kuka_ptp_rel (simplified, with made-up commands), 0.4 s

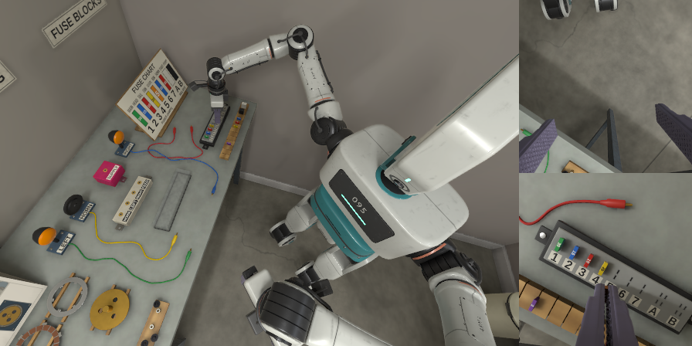R joints 30 116 -56 94 -67 67 4, 256 -636 65, 0 1 -100, -40 -92 -1, 4. L joints 124 17 -105 75 -58 95 -124, 486 77 264, 0 0 -100, 0 100 0, 128. Torso joints 348. Base. Camera 557 29 881, -35 -37 -86, -85 51 13

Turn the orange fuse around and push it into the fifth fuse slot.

R: PTP_REL {A1 -3.15, A2 -3.72, A3 2.82, A4 -5.77, A5 -0.44, A6 0.88, A7 15.64}
R: GRIP(0.0)
L: PTP_REL {A1 -0.02, A2 0.07, A3 -0.01, A4 0.11, A5 -0.02, A6 -0.06, A7 0.02}
